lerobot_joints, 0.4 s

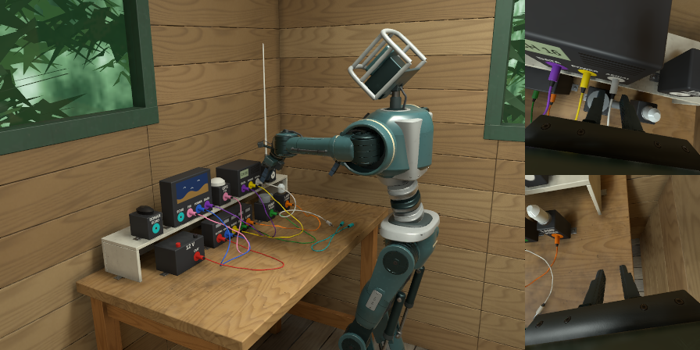R joints 81 88 -98 120 66 -49 31, 438 -379 974, 49 8 -87, 16 -99 0, 27. L joints 87 -4 -97 58 63 -70 70, 618 -63 1000, 50 1 -87, 2 -100 0, 27. Torso joints 465. Base. Camera -486 1632 1559, 53 -81 -26, -84 -54 -3
{"right_j1.pos": 81.3, "right_j2.pos": 87.6, "right_j3.pos": -98.2, "right_j4.pos": 119.6, "right_j5.pos": 65.6, "right_j6.pos": -48.7, "right_j7.pos": 31.4, "right_grip.pos": 24, "left_j1.pos": 86.7, "left_j2.pos": -3.8, "left_j3.pos": -97.0, "left_j4.pos": 58.1, "left_j5.pos": 62.8, "left_j6.pos": -70.2, "left_j7.pos": 69.9, "left_grip.pos": 25, "t1.pos": 464.8, "forward.pos": 0.0, "left.pos": 0.0, "turn_left.pos": 0.0}

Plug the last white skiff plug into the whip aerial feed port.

{"right_j1.pos": 78.7, "right_j2.pos": 84.6, "right_j3.pos": -99.4, "right_j4.pos": 119.8, "right_j5.pos": 79.6, "right_j6.pos": -42.8, "right_j7.pos": -2.1, "right_grip.pos": 24, "left_j1.pos": 90.5, "left_j2.pos": 10.0, "left_j3.pos": -98.2, "left_j4.pos": 85.1, "left_j5.pos": 61.5, "left_j6.pos": -75.9, "left_j7.pos": 81.8, "left_grip.pos": 25, "t1.pos": 465.7, "forward.pos": 0.1, "left.pos": 0.0, "turn_left.pos": 0.0}
